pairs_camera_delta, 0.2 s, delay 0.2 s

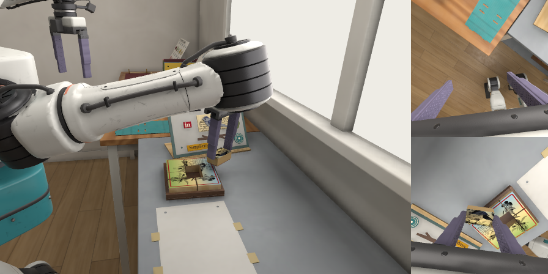R 40 35 789, -13 87 47, -66 28 -70, 63. L -432 -216 938, -3 92 39, 82 24 -51, 128. Base. Camera 422, 3 -92 -39

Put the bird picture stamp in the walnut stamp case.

R: position x=-54 y=+11 z=-26 rotation rx=+0.9 ry=-36.7 rz=-15.2 grip=-10 | L: position x=+0 y=+0 z=+0 | base forward=+0 left=+0 turn_left=+0.0
